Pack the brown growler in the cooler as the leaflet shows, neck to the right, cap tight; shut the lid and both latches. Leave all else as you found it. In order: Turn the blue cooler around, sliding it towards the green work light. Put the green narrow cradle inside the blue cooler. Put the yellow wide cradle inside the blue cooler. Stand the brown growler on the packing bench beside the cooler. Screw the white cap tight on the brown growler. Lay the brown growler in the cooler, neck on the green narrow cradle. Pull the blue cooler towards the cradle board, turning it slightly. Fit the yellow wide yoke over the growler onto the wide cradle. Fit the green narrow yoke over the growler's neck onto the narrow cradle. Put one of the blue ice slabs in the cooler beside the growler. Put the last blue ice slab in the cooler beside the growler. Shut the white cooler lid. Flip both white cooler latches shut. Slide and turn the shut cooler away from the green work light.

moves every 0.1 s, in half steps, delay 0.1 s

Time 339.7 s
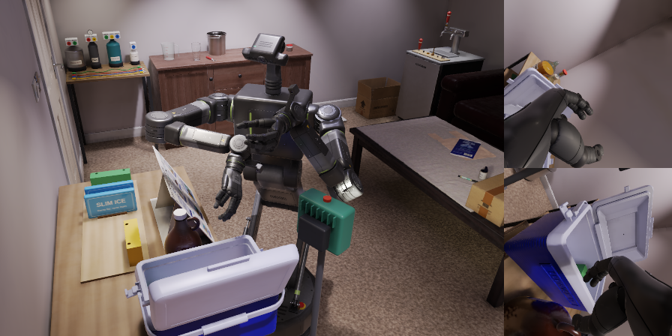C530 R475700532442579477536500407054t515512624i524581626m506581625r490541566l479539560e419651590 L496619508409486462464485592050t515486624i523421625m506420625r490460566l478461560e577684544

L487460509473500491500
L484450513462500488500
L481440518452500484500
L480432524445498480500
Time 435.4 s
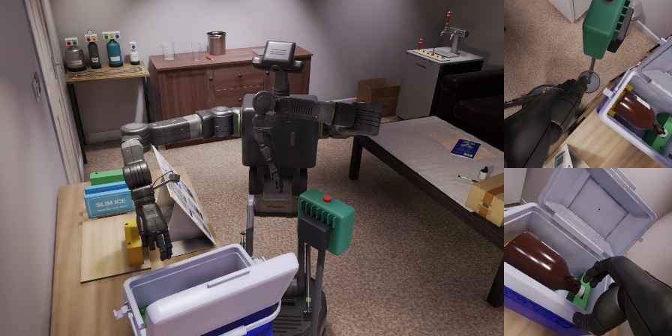C530 R436699483504600492546491412049t515515624i524579625m506579625r490540566l479539559e400658581 L502660523439572466422437507029t555396574i526357597m504347602r483355598l460377585e586622541

R501510502e500498500 L522486545500508494500e514458526
L514492526e508472518
hold
hold
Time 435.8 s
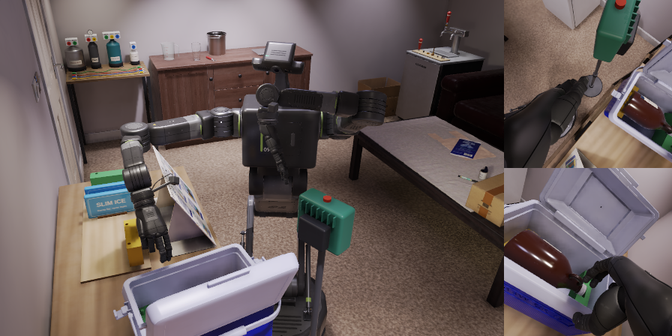C530 R436701483504600492546491412049t515515624i524579625m506579625r490540566l479539559e400658581 L504658529440573468421440510029t555396574i526357597m504347602r483355598l460377585e588616545

hold
hold
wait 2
L501498502
hold
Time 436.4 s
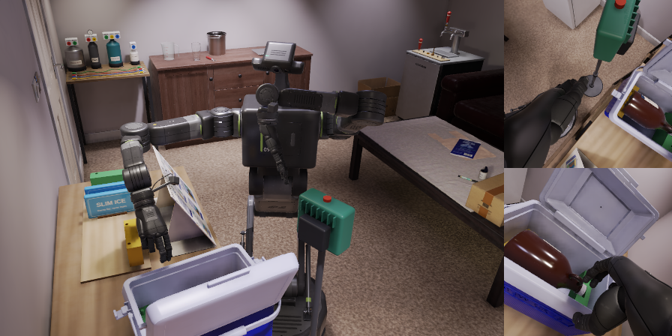C530 R436701483504600492546491412049t515515624i524579625m506579625r490540566l479539559e400658581 L504658529440573468421440510029t555396574i526357597m504347602r483355598l460377585e588616545

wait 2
R503502503t500502500i500499500m500499500 L532500504497506495500
R504508501t500507500i500497500m500497500r500500499l500501499 L565502504496512491500
R506514501t500502500i500499500m500499500r500500501l500501500 L597502501493518488500
R506516501t500506500i500497500m500497500r500500499l500500499 L613502501493522486500
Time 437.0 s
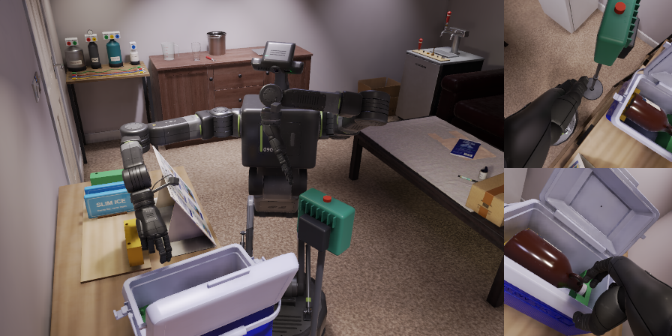C530 R436702483504600492546491412044t515518624i524578625m506577625r490540565l479539559e400658581 L512659529441575470419443515029t555396574i526357597m504347602r483355598l460377585e598617545

R504520501t500497500i500499500m500501500r500500501l500500501 L621504501492526484500
R502520500i499500500 L621506503492526482500
R502518500i500501500m500501500 L619506503494524482500e605518541
R502518500t500499500 L619504503494524482500e609508560
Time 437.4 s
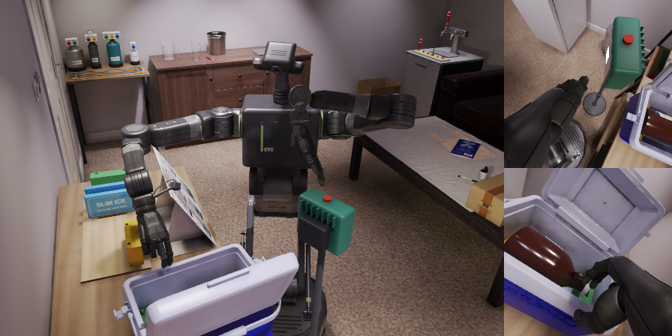C530 R437707483504600492546491412045t515517624i523577625m506578625r490540566l478539559e400660581 L536660529445580476418454533029t555396574i526357597m504347602r483355598l460377585e620621551

R504516501 L619504503492524484500e607516568
R504516501 L619504503492524484500e602532569
R504514501 L621504503492524482500
R502514500 L621504503492524482500
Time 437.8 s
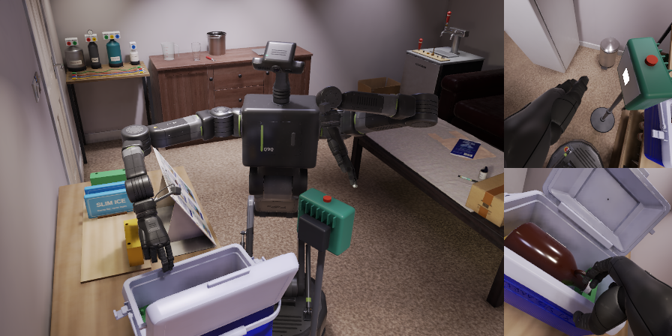C530 R437710482504600492546491412046t515516624i524577625m506578625r490540566l478539560e401661581 L560661530451585480420465549029t555396574i526357597m504347602r483355598l460377585e642627566

R502512500 L619506503492524482500
R502512500 L617506502492524484500
R502510500 L619506503492526482500
R500510500 L618504505494526482500
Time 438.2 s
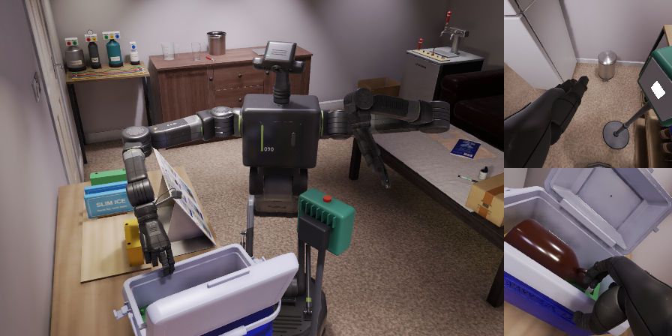C530 R438714482504600492547491412046t515516624i524577625m506578625r490540566l478539560e401662580 L585663530458589483427478564029t555396574i526357597m504347602r483355598l460377585e658642584

R500510500 L616504504494524482500
R500512500 L617506502492524484500
R500512500 L619506503492524482500
R500510500 L614506504492524482500
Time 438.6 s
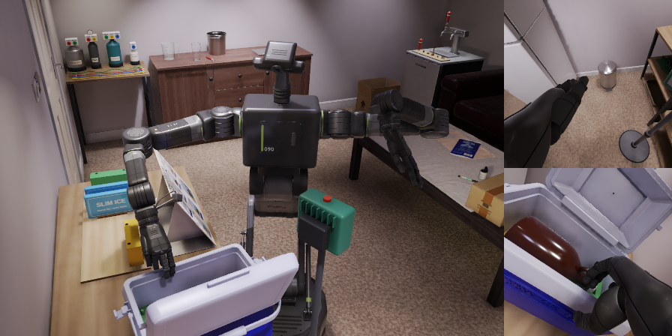C530 R438716482504600492546491412046t515516624i524577625m506578625r490540566l478539560e401663580 L610665531466593486437489577029t555396574i526357597m504347602r483355598l460377585e665655604

R500508500 L598504502492522484500
R500508500 L580504501493518488500
L545500501
L516498500499504498500
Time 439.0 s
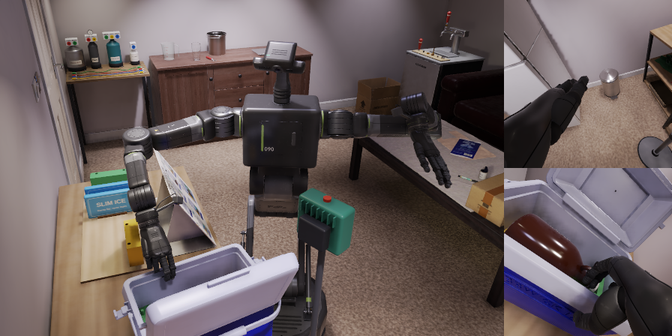C530 R438718482504600492546491412046t515516624i524577625m506578625r490540566l478539560e401664580 L629666531473595485448499586029t555396574i526357597m504347602r483355598l460377585e666662616

L500498500
hold
hold
hold
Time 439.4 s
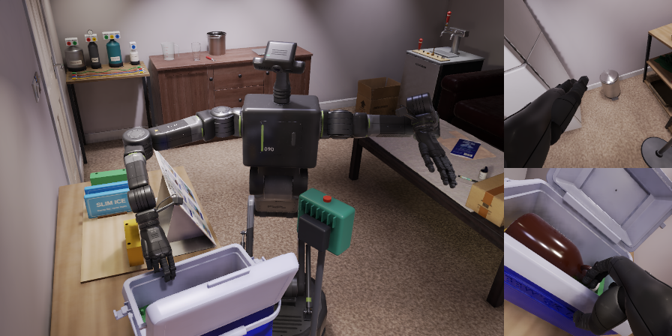C530 R438718482504600492546491412046t515516624i524577625m506578625r490540566l478539560e401664580 L630666531474595485449499586029t555396574i526357597m504347602r483355598l460377585e666662616

hold
R496500499 L496498499
hold
R496502499 L496498499
hold
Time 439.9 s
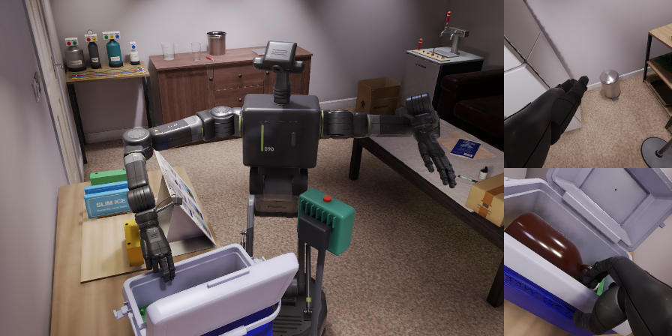C530 R437718482504600492546491412046t515516624i524577625m506578625r490540566l478539560e401664580 L629666531474595485449499586029t555396574i526357597m504347602r483355598l460377585e666662616

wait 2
R500498500t500505500i500495500m500496500
Rt500510500i500490500m500490500
Rt500512500i500488500m500488500
Rt500511500i500488500m500488500
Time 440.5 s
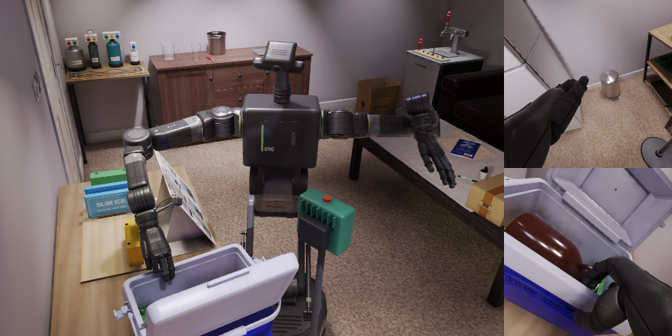C530 R437718482504600492546491412029t515525624i524568626m506569625r490540566l478539560e401664580 L629666531474595485449499586029t555396574i526357597m504347602r483355598l460377585e666662616

Rt500508500i500494500m500495500
Rt500498500i500495500m500495500
Rt500505498i499498499m500499499r500500499
Rt501514495i499494497m500495497r500500497l501500498
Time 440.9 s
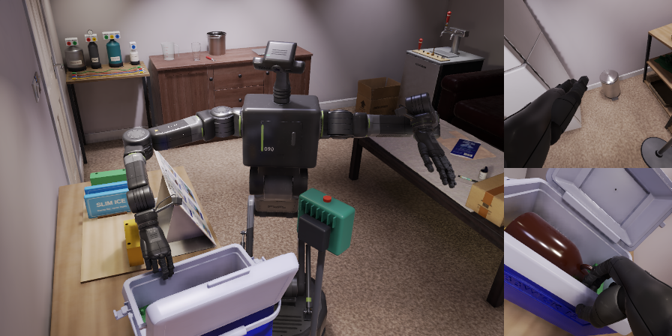C530 R437718482504600492546491412020t515527625i524562626m506562625r490540566l478539560e401664580 L629666531474595485449499586029t555396574i526357597m504347602r483355598l460377585e666662616

Rt502523492i498491496m499492495
Rt502524492i499490497m499491496r500500497l501500497
Rt503526491i498488496m499490496r500500497
Rr500500497l501500498 L500500500
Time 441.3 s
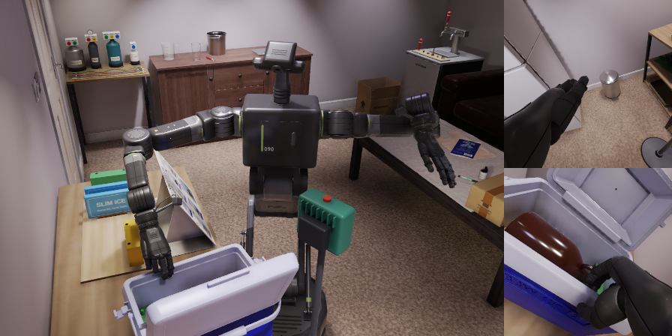C530 R437718482504600492546491412016t515530624i524561625m506562624r490540562l479539557e401664580 L629666531474595485449499586029t555396574i526357597m504347602r483355598l460377585e666662616

R500498500i498487495m500488495r500500497l500500498
R499498504500502500500t503524491i498488496m500489496r500500497l500500498
R497496512500504500500t502523492m500490496l500500498
R497496520500506500500t502521493i498489496r500501497l500501498
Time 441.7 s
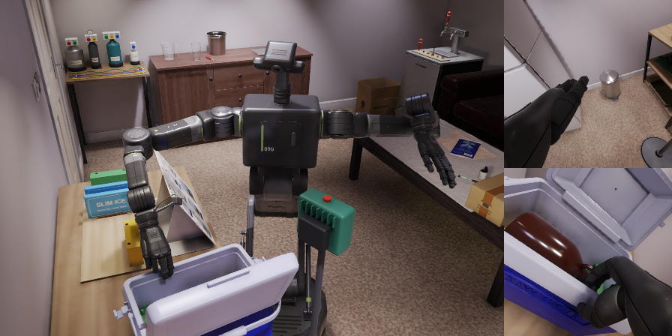C530 R437718482504600492545491411015t514532624i523563625m506563625r490540559l479540554e401664581 L629666531474595486449499586029t555396574i526357597m504347602r483355598l460377585e666662616

R495496528500508500500t502518494i499488496l500501498
R496494534500508500500t502514495l500501498
R494494533500508500500t502513496i499487496r500501499
R495494528500506500500t502512496i498488496m499489495l500501499
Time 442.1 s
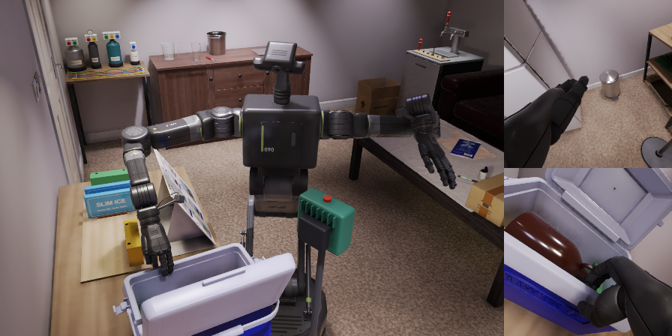C530 R436718487503600491540491409016t515533623i524564626m506564626r490541557l478541552e398663585 L629666531474595486449499586029t555396574i526357597m504347602r483355598l460377585e666662616

R495496519500504500500r499502499
hold
R496496509i498487496m500488495
hold
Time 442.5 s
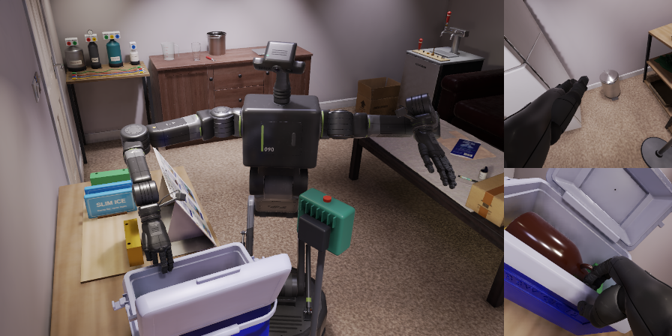C530 R436718488503600491539491408016t515533623i524564626m506564626r490542556l478542551e398663587 L629666531474595486449499586029t555396574i526357597m504347602r483355598l460377585e666662616

Rt501513496
hold
R495496513500504500500
R493496521500506500500
R491496537502510500500
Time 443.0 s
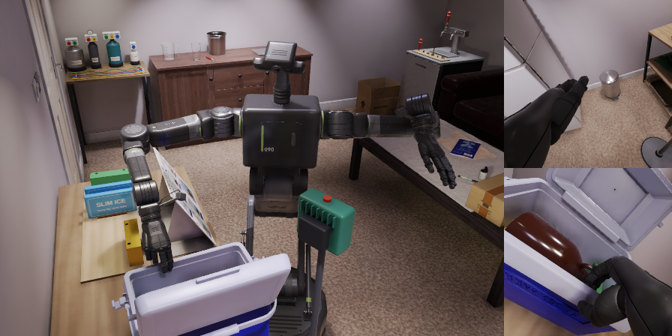C530 R436718489503600491537491408015t515533623i524564626m506564626r490542556l478542551e397663588 L629666531474595486449499586029t555396574i526357597m504347602r483355598l460377585e666662616

R487496550502512500500t501511496
R485496566500518500500
R484496574500520500500
R480496580500520500500
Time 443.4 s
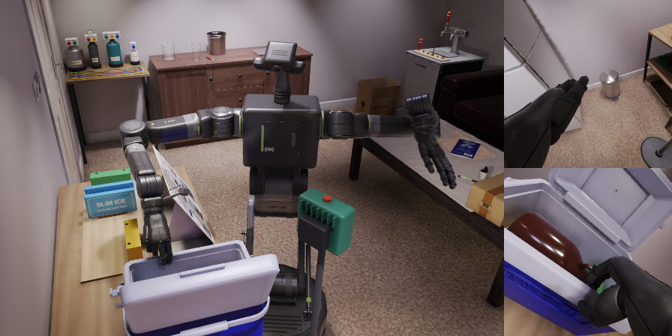C530 R434718500502600491527491404015t516534623i524564626m506564626r490542556l478542551e393662598 L629666531473595486449499586029t555396574i526357597m504347602r483355598l460377585e666662616

R480496580500520500500i498485495m499487494
R480496580500520500500
R480496580502518500500
R482496572502516500500
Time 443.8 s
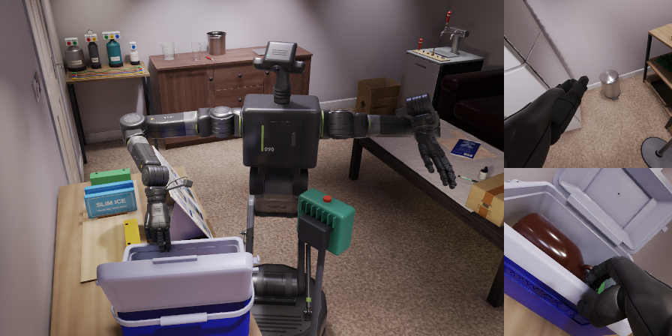C530 R432718515501600491515491402015t516534623i524565626m506564626r490542556l478542551e391661612 L629666531473595486449499586029t555396574i526357597m504347602r483355598l460377585e666662616

R484496562500512500500
R489496545500508500500
R490496531
R494496517t498512497
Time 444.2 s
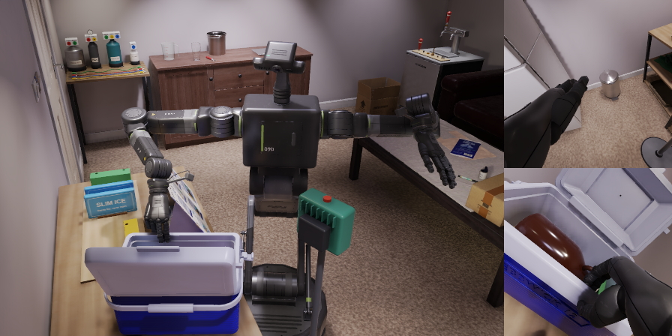C530 R430718523501600491509491401015t517533623i524564626m506563625r490542556l478542551e390660621 L629666531474595486449499586029t555396574i526357597m504347602r483355598l460377585e666662616

hold
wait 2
R500498502500500500500t497510497i498486495
hold
hold
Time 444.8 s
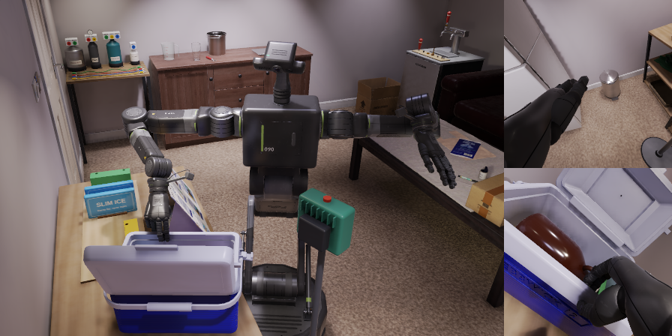C530 R430718524501600491508491401015t516533624i524564626m506563625r490542556l478542551e390660621 L629666531474595485449499586029t555396574i526357597m504347602r483355598l460377585e666662616

hold
R500498500
hold
hold
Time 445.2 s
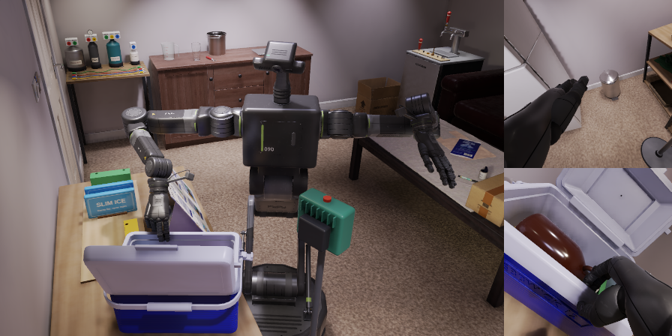C530 R430718523501600491508491401015t516532624i523563626m506562625r490542556l478542551e390660620 L629666531474595485449499586029t555396574i526357597m504347602r483355598l460377585e666662616

hold
hold
R500498500
Rt497512496m500490495
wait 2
Rt498508498i499492498m500494498
Rt500502500i500498500m500499500
Rt500499500i500501500m500501500
Rt500499500i500501500m500501500
Rt500498499i500502499m500502499
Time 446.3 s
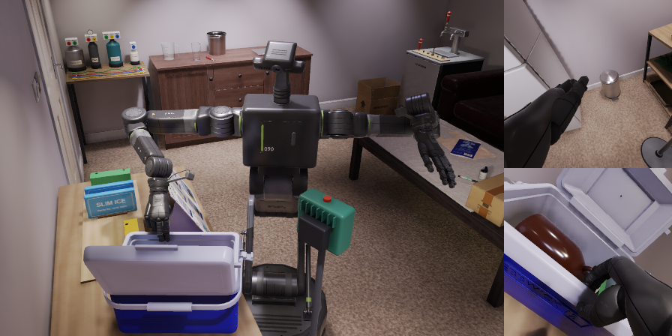C530 R430718523501600491508491401019t516530624i524565626m506564626r490542556l478542551e390660620 L629666531474595485449499586029t555396574i526357597m504347602r483355598l460377585e666662616

Rt500497500i500502500m500502500
Rt500493500i500507499m500507499r500499502l500499501
Rt499490501i500510500m500510500r501497503l500500503
Ri500508500r500498506l500499503
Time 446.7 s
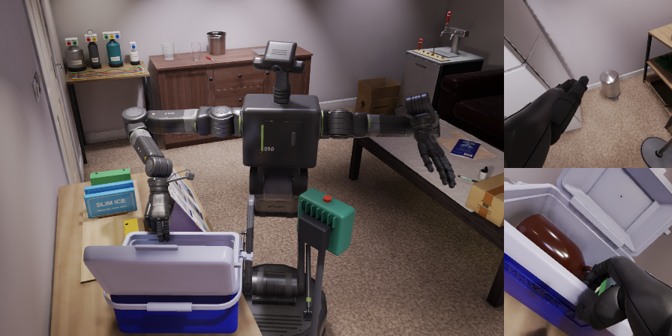C530 R430718524501600491509491401032t516524624i524572625m506570625r490541558l478541552e390660620 L629666531474595485449499586029t555396574i526357597m504347602r483355598l460377585e666662616

Rt499494500i500504500r500499504l501497504
Rr500500503l501498505
Rm500501500r500500502
R498496500r500500502
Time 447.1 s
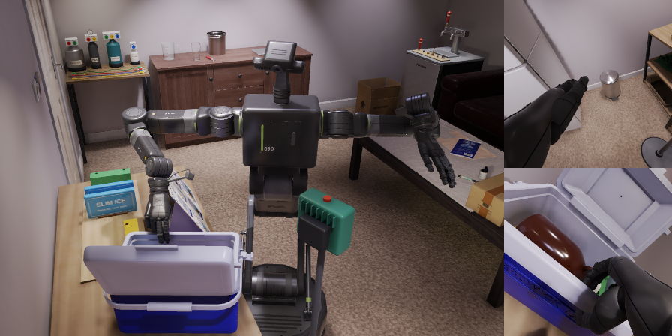C530 R430718523501600491509491401042t515518624i524576625m506575625r490540563l479539558e390660620 L629666531474595485449499586029t555396574i526357597m504347602r483355598l460377585e666662616

R497486505r500500502l500500502
R494472509r500500502
R496460507r500500502
R497448503
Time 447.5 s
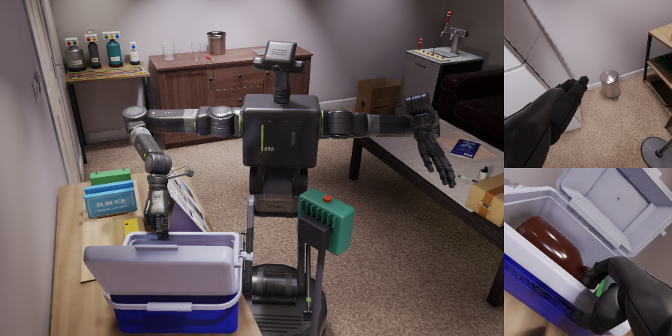C530 R429713525501600491508491401042t515518624i524576625m506575625r490540565l478539560e390660623 L629666531474595485449499586029t555396574i526357597m504347602r483355598l460377585e666662616

R500426502
R500410502
R501414502
R501436502
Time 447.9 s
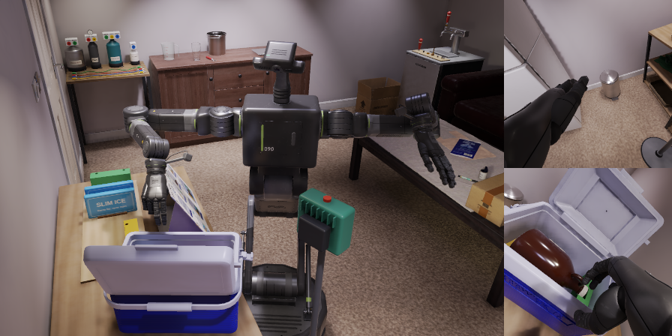C530 R429695526501600491509491401042t515518624i524576625m506575625r490540566l478539560e390659624 L629666531474595485449499586029t555396574i526357597m504347602r483355598l460377585e666662616

R500466500
hold
R499498498
hold
hold
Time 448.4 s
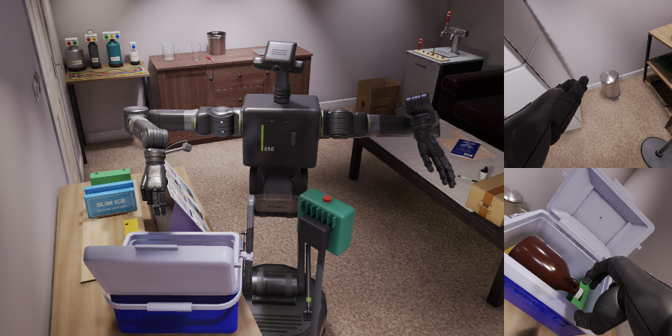C530 R429693526501600491509491401042t515518624i524576625m506575625r490540566l478539560e390658623 L629666531474595485449499586029t555396574i526357597m504347602r483355598l460377585e666662616

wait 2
R499502496
hold
R499502498
hold
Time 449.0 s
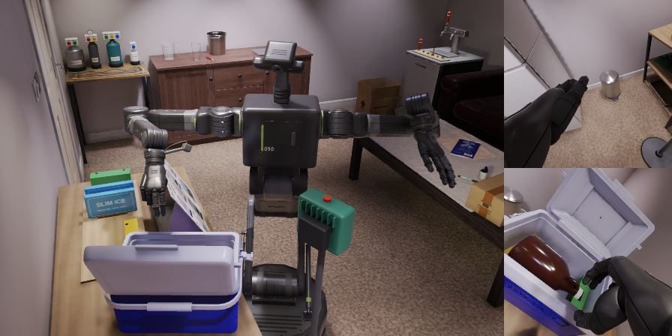C530 R429693526501600491509491401042t515518624i524576625m506575625r490540566l478539560e390658623 L629666531474595485449499586029t555396574i526357597m504347602r483355598l460377585e666662616

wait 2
Rt501498501i500502501m500498499
Rt500491502i498511502m499486492
Rt500480501i495518501m499475477
Rt500476499i493524498m500472461
Rt500479497i494519497m500484462
